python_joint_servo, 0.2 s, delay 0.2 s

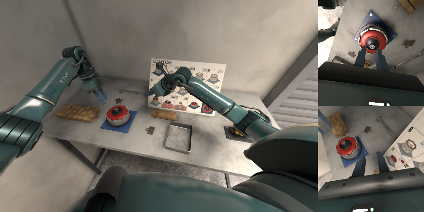R joints 43 39 -38 105 -125 63 3, 572 -139 175, 59 48 -65, 64 -77 1, 30. L joints 73 5 -45 47 -121 107 114, 595 85 168, -10 -17 -98, 99 -12 -8, 26. Torso joints 451. Base. Head -19 44. Camera 107 -27 533, 68 -24 -69, -33 -94 0
right.servo_j([0.744, 0.688, -0.667, 1.830, -2.178, 1.094, 0.048])
right.gripper.move(0.030)
left.servo_j([1.282, 0.095, -0.792, 0.812, -2.116, 1.861, 1.998])
left.gripper.move(0.026)
torso.move(0.451)
base.move(0.000, 0.000, 0.000)
head.move(-0.336, 0.767)

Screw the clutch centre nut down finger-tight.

left.servo_j([1.303, 0.041, -0.807, 0.824, -2.198, 1.883, 2.453])
head.move(-0.335, 0.766)
